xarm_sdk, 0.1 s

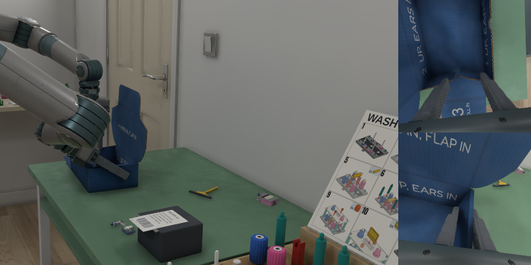R 617 -103 806, 80 -15 -57, -9 -99 13, 25. L 590 120 845, -1 2 -100, -100 7 1, 67. Base. Camera 37 -1428 1298, 53 82 -24, 84 -53 4
right.set_servo_cartesian([617.5, -102.7, 806.5, 167.1, -53.9, 5.1])
right.set_gripper_position(169)
left.set_servo_cartesian([589.9, 120.0, 845.0, 179.2, 0.9, -94.1])
left.set_gripper_position(447)
base.move(0.0, 0.0, 0.0)

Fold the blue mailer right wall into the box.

right.set_servo_cartesian([621.0, -107.4, 799.6, 164.6, -53.7, 5.6])
right.set_gripper_position(106)
left.set_servo_cartesian([590.0, 119.9, 838.2, 179.5, 1.0, -94.1])
left.set_gripper_position(448)
